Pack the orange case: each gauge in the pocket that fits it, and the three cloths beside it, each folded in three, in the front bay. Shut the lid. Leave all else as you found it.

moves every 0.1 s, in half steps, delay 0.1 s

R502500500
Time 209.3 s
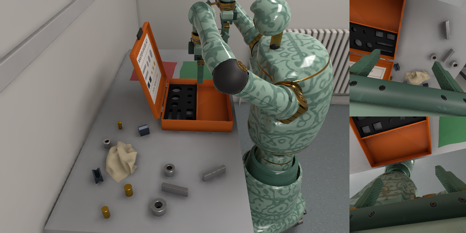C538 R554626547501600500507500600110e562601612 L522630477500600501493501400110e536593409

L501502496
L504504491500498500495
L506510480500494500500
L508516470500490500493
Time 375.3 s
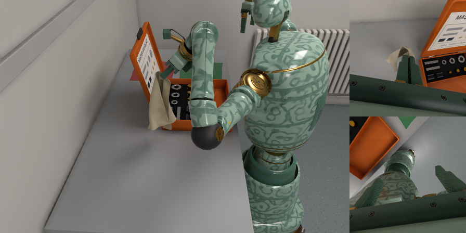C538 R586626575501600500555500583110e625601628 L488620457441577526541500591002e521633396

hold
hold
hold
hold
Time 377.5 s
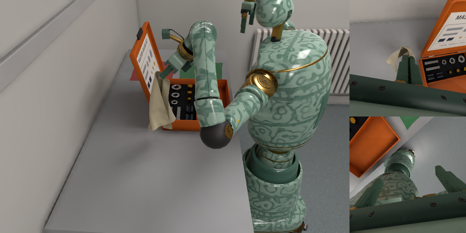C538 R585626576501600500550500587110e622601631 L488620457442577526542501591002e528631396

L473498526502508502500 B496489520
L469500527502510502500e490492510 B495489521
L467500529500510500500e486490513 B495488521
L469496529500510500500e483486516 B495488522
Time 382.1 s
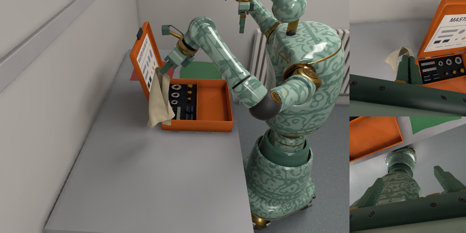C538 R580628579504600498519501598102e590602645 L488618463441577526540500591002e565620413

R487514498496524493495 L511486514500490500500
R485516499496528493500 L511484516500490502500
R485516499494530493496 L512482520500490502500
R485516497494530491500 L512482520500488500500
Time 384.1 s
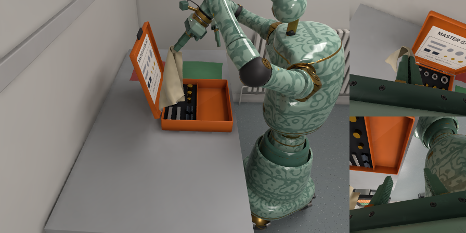C538 R561646571515585449593506537063e587631653 L500608486436577495492500600002e559602430

R480516482478522494496 L516498529500482500500e506466529
R480518484478522494500 L516498529500482500500e506466531
R478518484478524494497 L514498528500482500500e507468533
R478516482478524494500 L516498527500482500500e503472536
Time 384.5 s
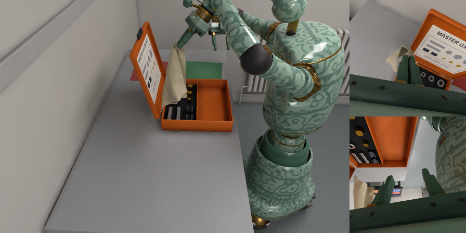C538 R556650567508575435598506520056e590638655 L503608492437577486479500598002e560595437

R478516480477522497497 L516500527500482500500
R478514480477522497500 L514498528500482500500
R478514480477522497497 L514500528500482500500
R478514480477520499500 L514498528500482500500
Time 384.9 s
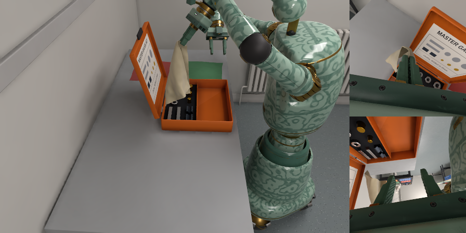C538 R551653563499564423600504502050e594645657 L505608498440577478466500594002e560590445

R477514478476520501496 L513498526498482502500e508476541
R475512477476520503500 L514498528498482502500e513474542
R476512474474520503500 L516498527500482500500e513474544
R474512475474520503500 L513500526502482500500e509480543
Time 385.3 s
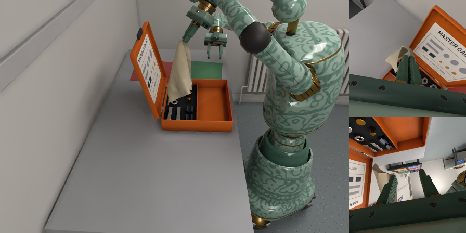C538 R546656558487550414599504487046e597651658 L508608504443576470454500589002e562585453

R474512473475520505495 L513498526500482500500
R476512472475518507500 L513500526500482500500
R476510472475518507497 L513498526500482500500
R476510470475518507500 L513498526500480500500
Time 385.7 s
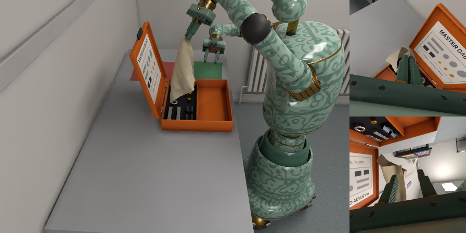C538 R540659553473533409596503473038e599658657 L511608510448577463443500582002e564582463

R476510470475518507500 L511498526500480502500e514486550
R476508474475518507500 L511500526500482502500
R479508476477516507496 L513498524500486500500
R483508479481514506500 L510500518500488500500
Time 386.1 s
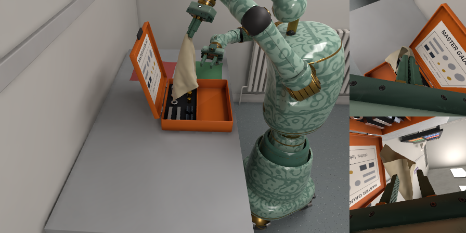C538 R535661547461515409592502460034e599665655 L513608515453576456432500573002e566579473

R486506482483512506500 L507500515500488500500
R489504486487510505500 L507500513500490500500
R490504490491508504500 L506498511500492500500
R493502493493506504500 L506498507500494500500
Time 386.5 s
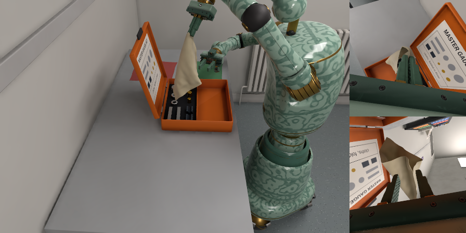C538 R532662543453503412588500453034e599673651 L514608518457577453427500568002e567579479

R495500495
R498500498498502500500 L502498502
Re500502500
hold
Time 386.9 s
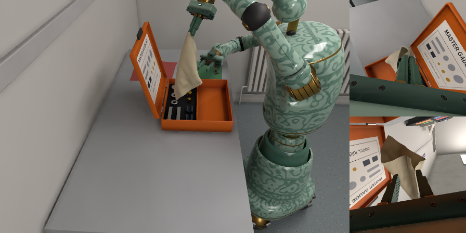C538 R531663543451500413587500451034e599677648 L515608519458577452425500566002e568579481

hold
hold
hold
R502498500
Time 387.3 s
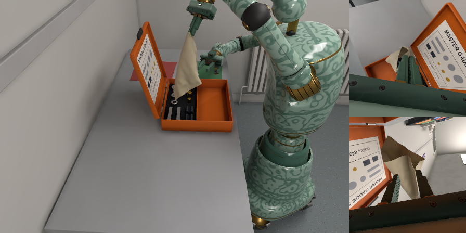C538 R531663543451500413587500451034e599677649 L515608519458577452425500566002e568579482

R504498497
hold
hold
hold
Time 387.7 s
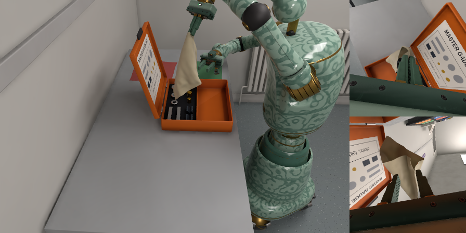C538 R532662543451500413587500451034e599678648 L515608519458577452425500566002e568579482

hold
hold
hold
R500498498500502500497
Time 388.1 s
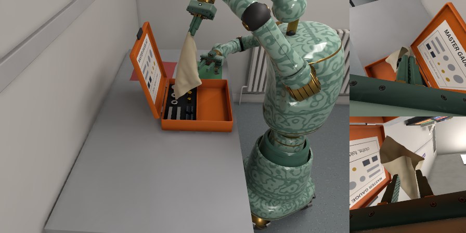C538 R532662543451500413587500451034e599678648 L515608519458577452425500566002e568579482

R499500494500502500497
R498500488
R496500482500502500500
R493498475500504500500
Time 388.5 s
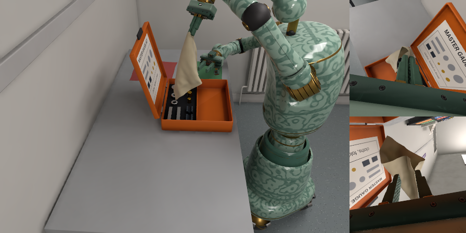C538 R531663541450500413587500450031e599680647 L515608519458577452425500566002e568579481

R492498471500506500500
R489498467500506500500
R489500464500506500497
R489498464500506500497
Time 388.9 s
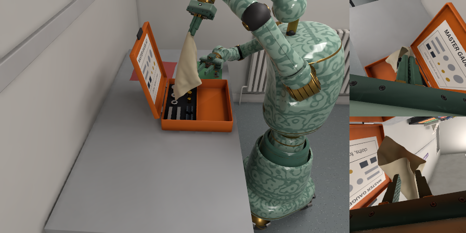C538 R529662534447500415585500447031e596687639 L515608519458577452425500566002e568579482

R491498467500506500500
R494498473
R496500478500504500500
R497498486
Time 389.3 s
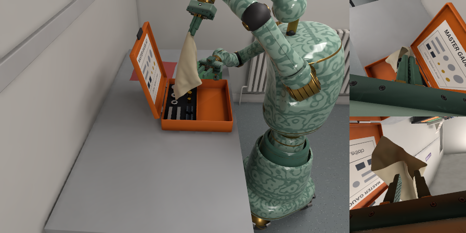C538 R527662528445500417583500445028e593693629 L515608519458577452425500566002e568579482

R498500492
hold
R502500498
hold
hold
